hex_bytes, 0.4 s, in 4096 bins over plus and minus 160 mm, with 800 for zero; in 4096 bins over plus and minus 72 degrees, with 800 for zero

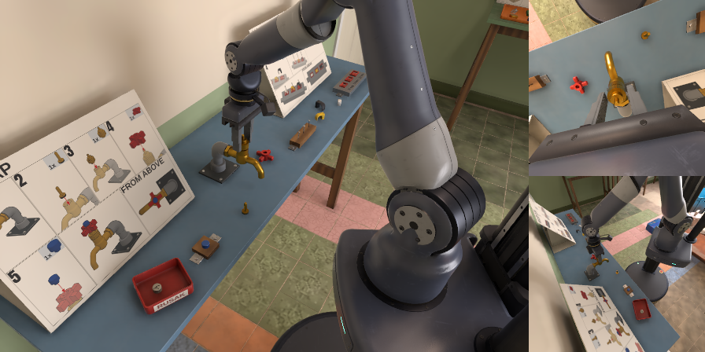R -23 555 753, -1 100 0, -52 0 -86, 38. Camera 686, 4 66 75, 100 -6 0

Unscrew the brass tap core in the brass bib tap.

80A7FD8077FF800807FFF
